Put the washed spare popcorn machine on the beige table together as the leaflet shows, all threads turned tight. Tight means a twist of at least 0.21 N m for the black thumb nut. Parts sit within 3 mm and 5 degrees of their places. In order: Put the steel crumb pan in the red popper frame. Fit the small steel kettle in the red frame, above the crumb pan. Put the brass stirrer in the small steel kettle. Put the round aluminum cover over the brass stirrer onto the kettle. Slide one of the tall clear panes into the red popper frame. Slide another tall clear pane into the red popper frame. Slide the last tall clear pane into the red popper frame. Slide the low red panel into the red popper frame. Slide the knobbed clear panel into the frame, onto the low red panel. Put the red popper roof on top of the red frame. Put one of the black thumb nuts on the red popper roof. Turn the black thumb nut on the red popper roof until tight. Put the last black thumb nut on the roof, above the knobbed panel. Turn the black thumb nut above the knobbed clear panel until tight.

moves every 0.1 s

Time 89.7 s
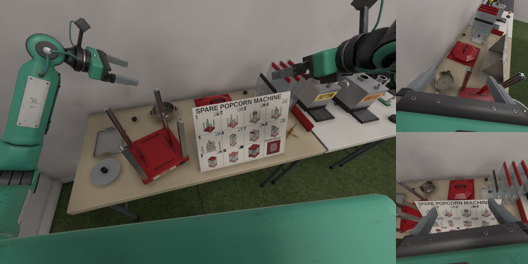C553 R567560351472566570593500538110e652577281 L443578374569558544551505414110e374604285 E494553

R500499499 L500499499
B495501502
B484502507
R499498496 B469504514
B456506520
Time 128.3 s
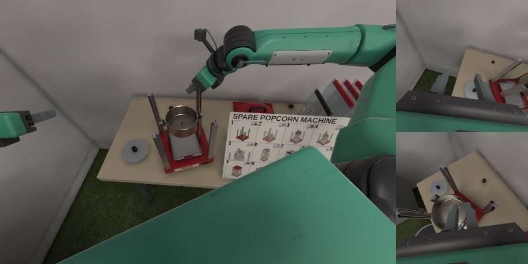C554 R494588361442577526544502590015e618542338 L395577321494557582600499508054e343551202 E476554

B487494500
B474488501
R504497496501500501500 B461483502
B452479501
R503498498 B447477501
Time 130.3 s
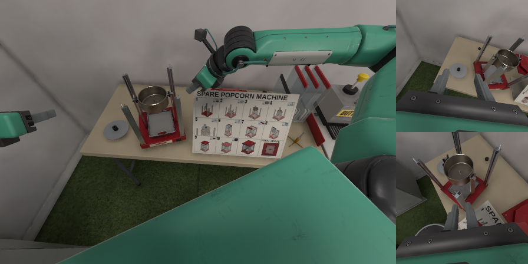C554 R494588361442577526544502590015e618542338 L395578321494557582600499508054e343551202 E476554

R517499504501504501500 L500513508500502500500
R534500511501507501500 L499528518500504500500
R547502516501510502500 L499538525499505500500
R553502517501511502520 L498542528499505500494
R555502516501512502500 L498545529499505500500e501514527
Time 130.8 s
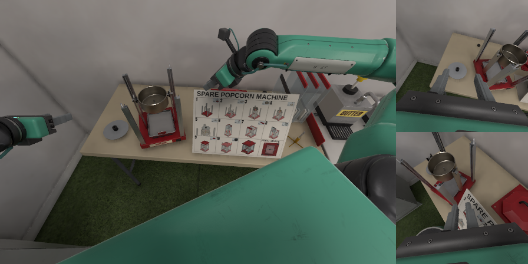C554 R512588367444575535555502583021e633548325 L394593331500558581600499501053e342557209 E476554

R555501515502512502500 L497545528499506501500e502514527
R555502513502513502500 L497545528499506501500e502514526
R556502511502513502500 L497545528499506500500e504516528
R557502508502512501500 L497544529499506500500e505515529
R557501505502512501500 L497544529499505500500e507516531
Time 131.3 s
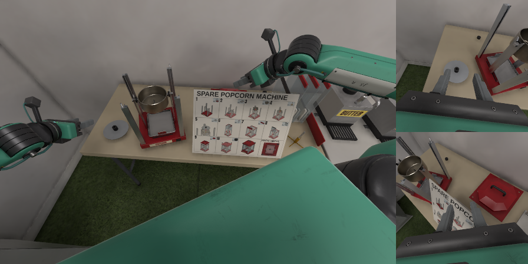C554 R543590374451572550573502568035e649555299 L392617347509560579599499490048e344564224 E476554

R557501502502513501500 L497545529500505500500e508515531
R557502499503513501500e513516449 L496545529500506500500
R557501495503513501500e510517447 L496544528499506501500
R556501492502513501500e508514446 L497542527499505501500
R556502488502513501500e503512447 L498538525499504500500
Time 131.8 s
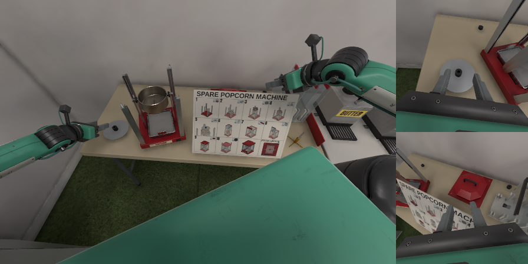C554 R574591373463568563587501549035e656563269 L390642364517561577598500479048e349571242 E476554

R555502485503513501500e500512445 L498532520499504500500
R554501482503513501500e496513446 L498517511
R553502480502512501500e493510449
R550509479502511500500e491509451 L499499498
R546519479502511500500e488511455
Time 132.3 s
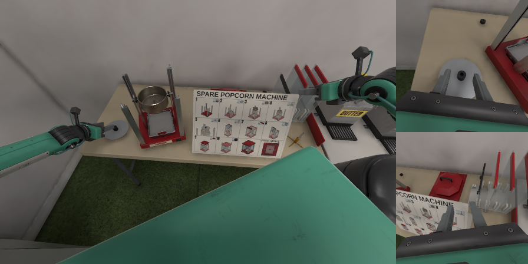C554 R603594364478565573596501528035e653570240 L390651369520562576597499476048e353572250 E476554

R536532483502509500500
R528544487502507500500
R522550489501505500500
R520551489501504500500e495500487
R519551489501505500500e499492493
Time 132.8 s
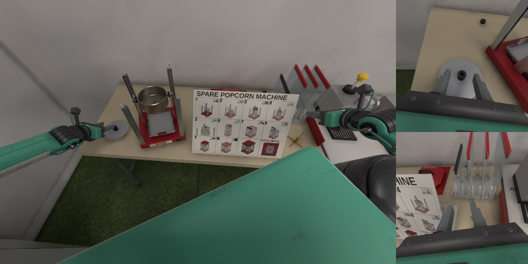C554 R618617357487562577599501516035e648573225 L390651369519562576597499476048e353572251 E476554

R518550489500505500500e501493496 L500499499
R516544490500504500500e500500499
R514536491501503500500
R508520494
hold
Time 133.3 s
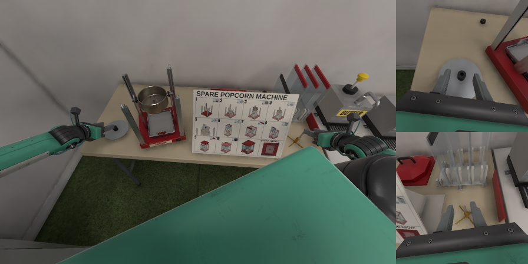C554 R626638352492561579600501510035e647574223 L390651369519562576597499476048e353572251 E476554

hold
hold
R500499500
R500501500
R500511503500501499500
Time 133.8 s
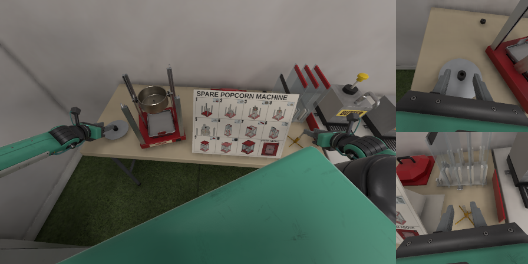C554 R626639353492561578600501510035e647575223 L390651370519562576597499476048e353572251 E476554

R500520507499501499500
R500523510
R500521510500501500500
R500518508
R499514507
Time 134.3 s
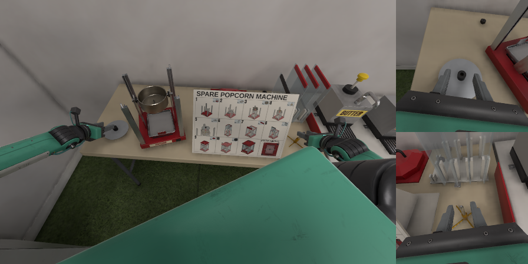C554 R625650357494562578600500508035e645586228 L390651369519562576597499476048e353572251 E476554

R499509505
R499505503
hold
R500499500
R500499499500500500465
